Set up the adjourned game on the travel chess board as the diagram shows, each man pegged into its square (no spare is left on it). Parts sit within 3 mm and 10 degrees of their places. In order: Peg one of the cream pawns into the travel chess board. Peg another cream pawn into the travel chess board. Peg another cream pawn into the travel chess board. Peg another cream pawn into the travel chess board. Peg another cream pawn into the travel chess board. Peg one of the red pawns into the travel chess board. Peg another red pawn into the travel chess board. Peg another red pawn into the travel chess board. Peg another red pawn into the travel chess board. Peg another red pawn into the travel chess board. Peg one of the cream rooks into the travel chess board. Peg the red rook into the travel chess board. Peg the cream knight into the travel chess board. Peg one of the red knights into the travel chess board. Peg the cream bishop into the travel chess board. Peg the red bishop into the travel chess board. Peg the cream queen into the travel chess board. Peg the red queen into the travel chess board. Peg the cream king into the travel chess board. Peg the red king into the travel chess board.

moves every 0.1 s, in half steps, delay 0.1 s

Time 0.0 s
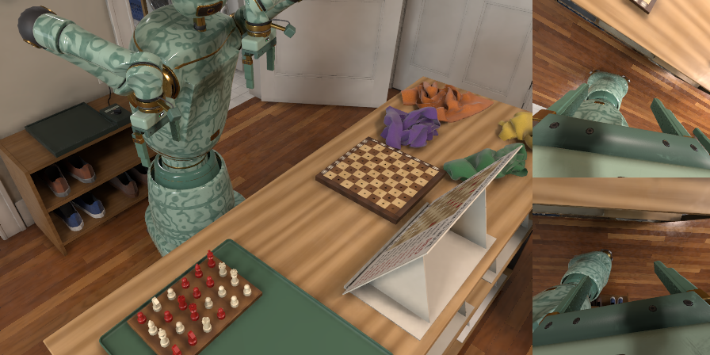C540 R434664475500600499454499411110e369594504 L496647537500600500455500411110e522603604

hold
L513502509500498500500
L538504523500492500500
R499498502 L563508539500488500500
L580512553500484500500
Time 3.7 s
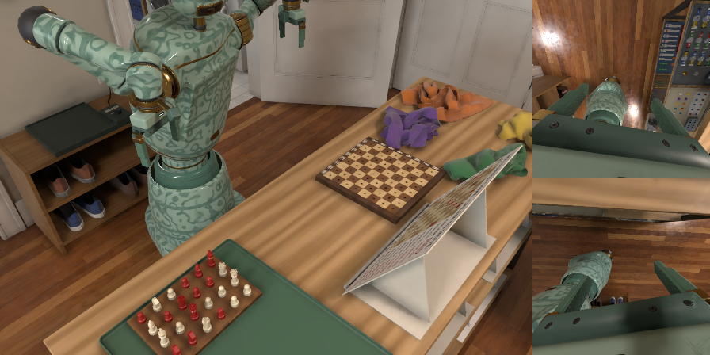C540 R434664475500600499454499411110e369594504 L522674666500600500558500419110e484655716

B511501500
B515501500
R500500500 B518501499
B521502499
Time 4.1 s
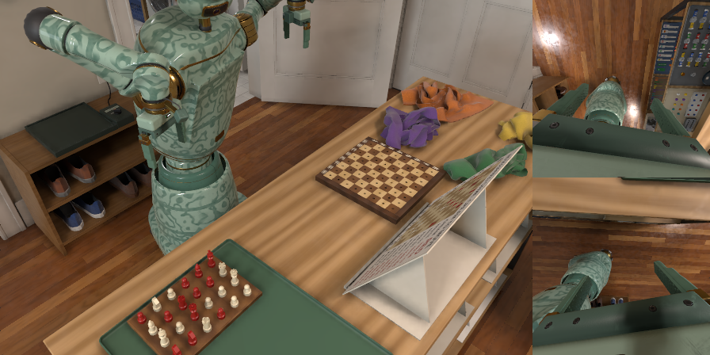C540 R439664473500600499454499411110e374594503 L527674664500600500558500419110e488655715

B525502500
B527502500
B529503499
B530503499
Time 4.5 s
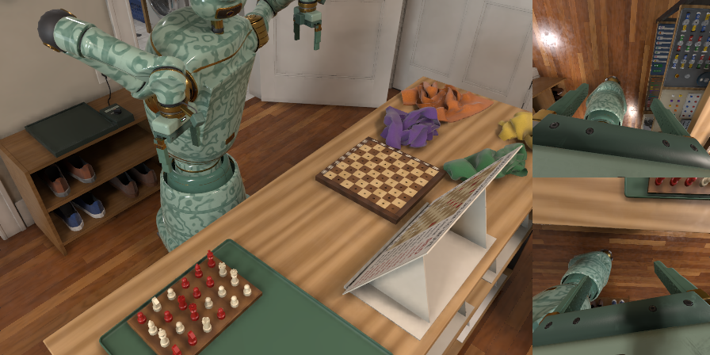C540 R450664469500600499454499411110e383594499 L537674660500600500558500419110e498655710

B532502500
B533502500
B533503499
B532503499
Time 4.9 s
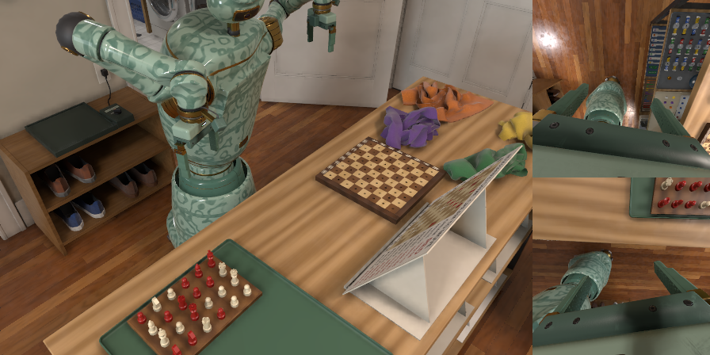C540 R462664463500600499454499411110e396594493 L550674654500600500558500419110e510655705

B531503500
B530502500
B529502500
B527502500
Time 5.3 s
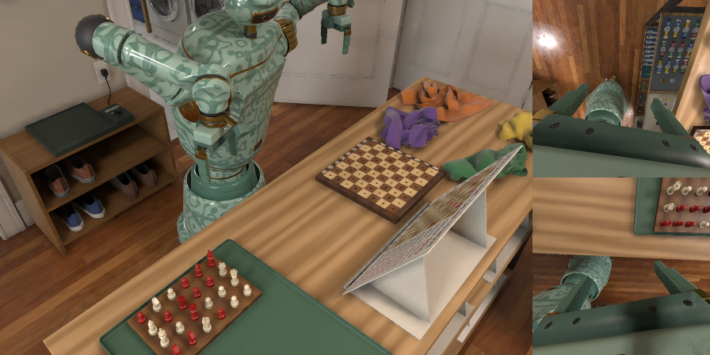C540 R474664458500600499454499411110e408594488 L563674649500600500558500418110e523655700

B524502499
B521502499
B519502500
B515501500
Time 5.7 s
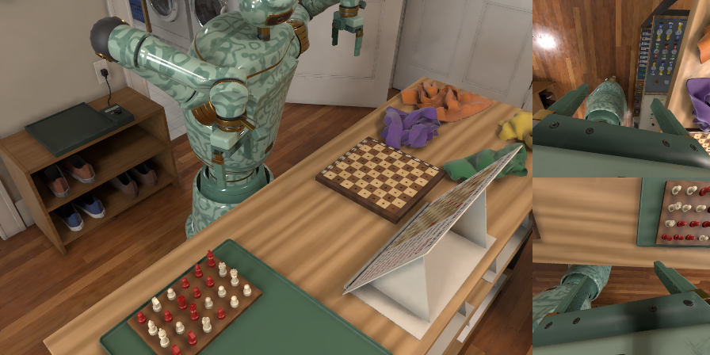C540 R483664455500600499454499411110e418594484 L572674645500600500558500418110e533655696

B511501500
B508500500
hold
hold
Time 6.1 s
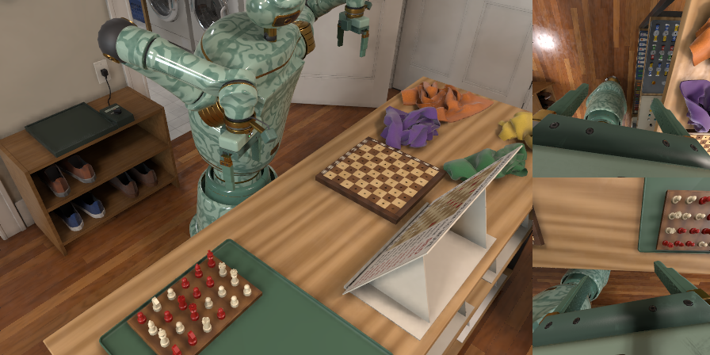C540 R488664453500600499454499411110e423594482 L576674643500600500558500418110e538655694

hold
hold
hold
E496501
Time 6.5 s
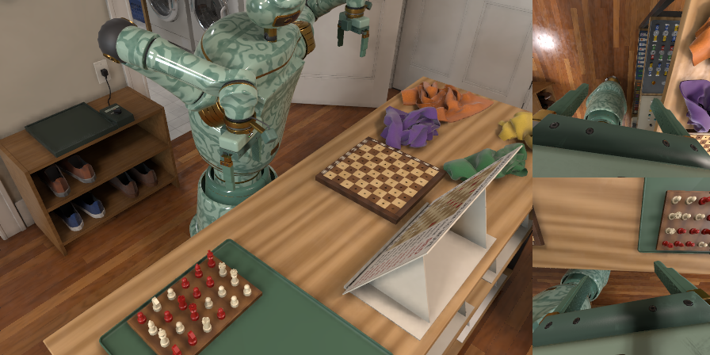C540 R488664453500600499454499411110e423594482 L576674643500600500558500418110e538655693

E476506
E446513
E418519
E408521
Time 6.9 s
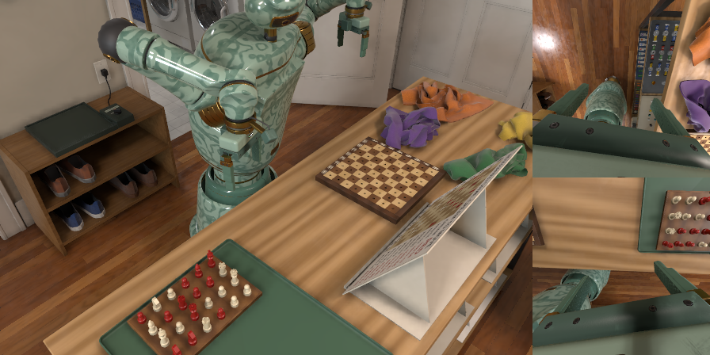C540 R488664453500600499454499411110e423594482 L576674643500600500558500418110e538655693

E421518
hold
hold
hold
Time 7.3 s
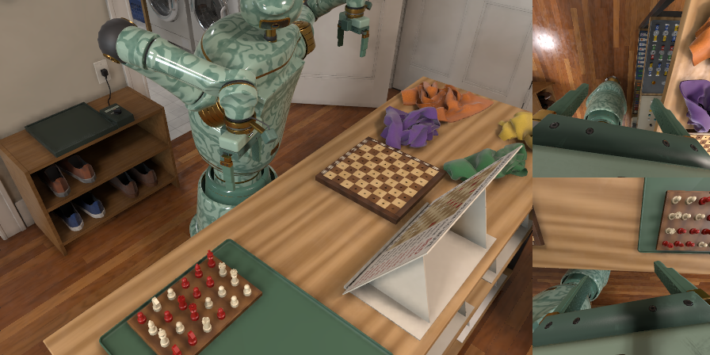C540 R487664453500600499454499411110e423594482 L576674643500600500558500418110e538655693

hold
hold
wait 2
R484508482500494500460e478530479
R466518462500488500460e459562459
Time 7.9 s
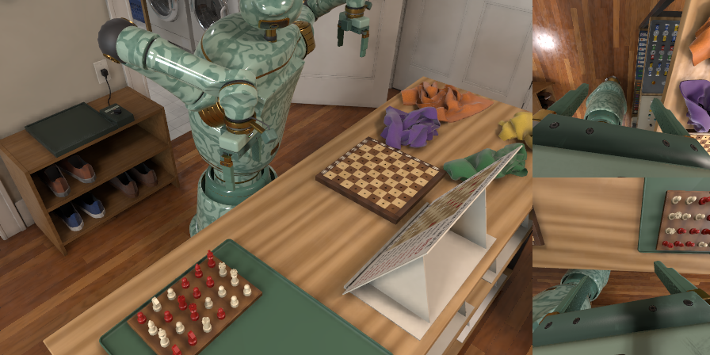C540 R487664452500600499454499411110e421596480 L576674643500600500558500418110e538655693

R455526444500484500460e448588449
R448532435500482500460e453588456
R446536431500480502468e467572472
R444538431500480502500e476554483
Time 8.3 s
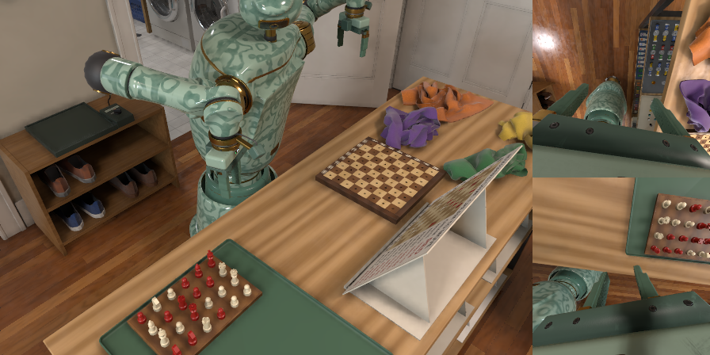C540 R477670440501600500465500406026e411614472 L576674643500600500558500418110e538655693

R442540430500480502500e479548487
R440542428498480502500e483546488
R442546428498478502500e489538489
R442546430498478502500
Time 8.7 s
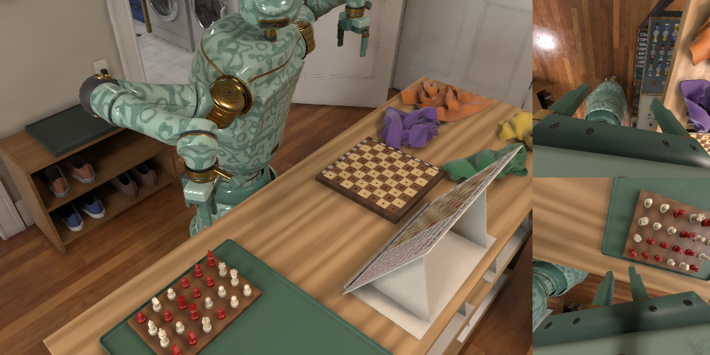C540 R467678426501600500478500403027e409621469 L576674643500600500558500418110e538655693

R442548430498480502500
R442550430498480502500
R446550433500480502500
R449546439500482500500e503540478
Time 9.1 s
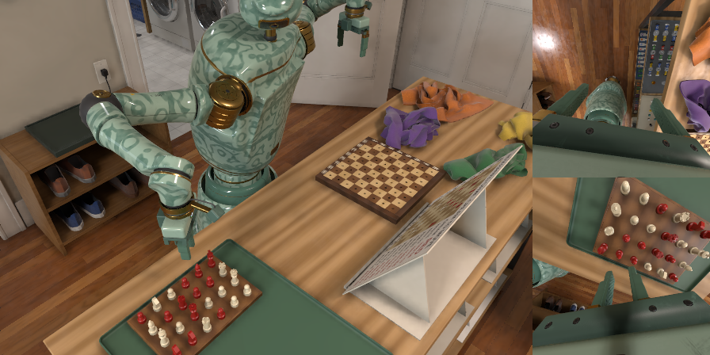C540 R455688411500600500493500400027e408629466 L576674643500600500558500418110e538655693

R460536453498486500500e502536484
R472526466498492502500
R484514482498496502500
hold
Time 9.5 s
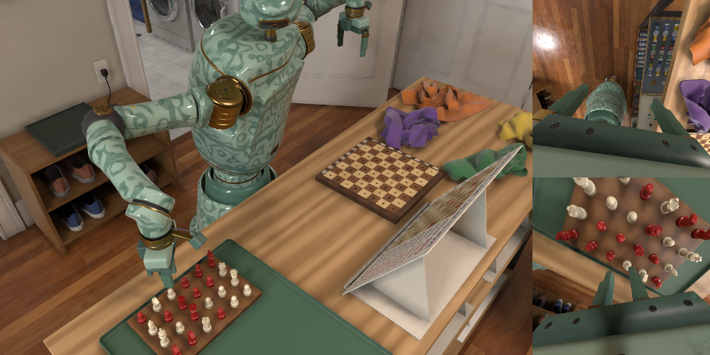C540 R447696401500600501503501400027e409636462 L576674643500600500558500418110e538655693

hold
hold
hold
hold
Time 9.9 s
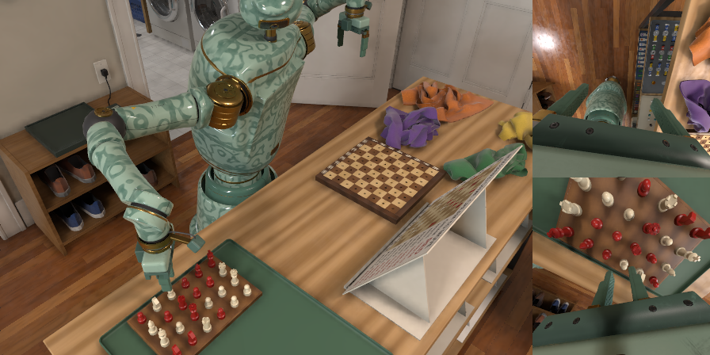C540 R446697400500600500504500400027e409636462 L576674643500600500558500418110e538655693

hold
R501504494
R501514490
R501534494
R500548498
R500542500
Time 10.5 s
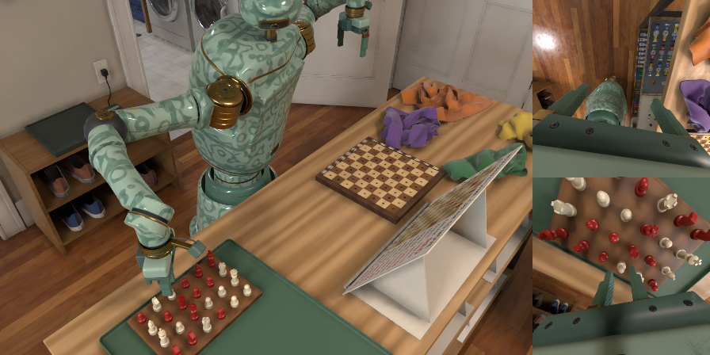C540 R446701399500600500504500400027e410638460 L576674643500600500558500418110e538655693

R500528500
R500514502
hold
R498500500
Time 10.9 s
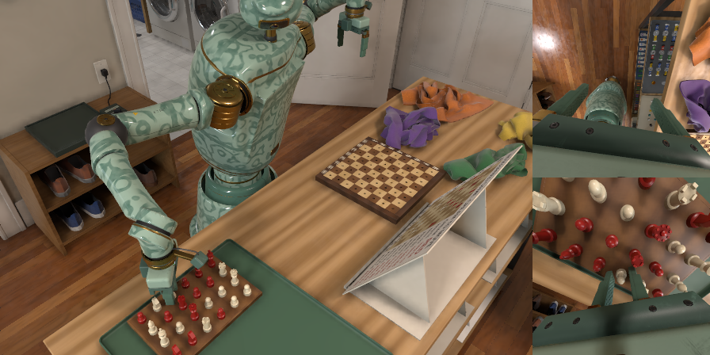C540 R446708399500600500504500400027e410639459 L576674643500600500558500418110e538655693

hold
R500500500500500500474
hold
hold
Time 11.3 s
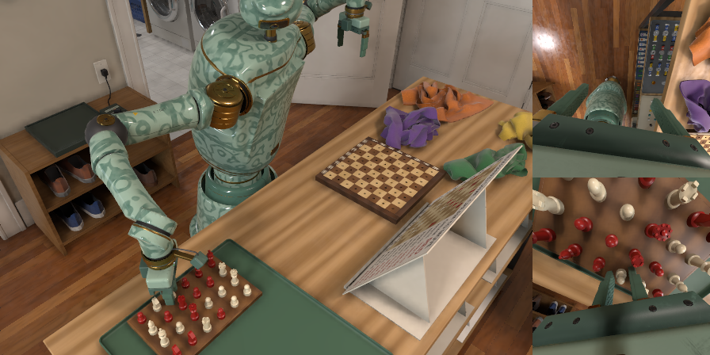C540 R446708399500600500504500400016e410639460 L576674643500600500558500418110e538655693

hold
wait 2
R498486500
R498472500e495502505
R500458500e498496504
